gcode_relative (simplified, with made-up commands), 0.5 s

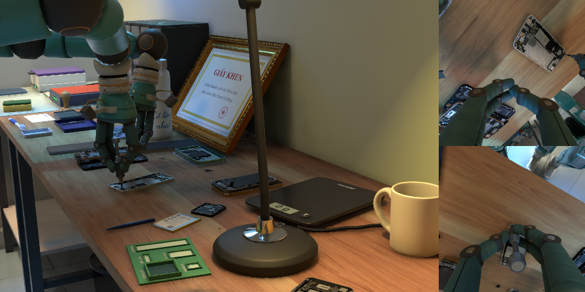R 506 -122 64, 1 0 -100, -49 87 0, 4, tips 0 -11 145, 12 10 146, -12 11 145. L 581 20 57, -28 -12 -95, -70 -65 29, 0, tips 0 4 144, 12 -4 146, -12 -5 146. Base. Camera 172 -1256 391, 43 87 -25, 90 -45 -2

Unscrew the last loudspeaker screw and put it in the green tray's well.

T1 G91 G1 X-0.2 Y-0.6 Z-3.0 A0.0 B0.0 C0.0 S0.0
T1 M100 (thumb) 0.0 6.7 -4.7
T1 M100 (index) 0.0 -5.9 -2.0
T1 M100 (middle) 0.0 -5.0 -2.1
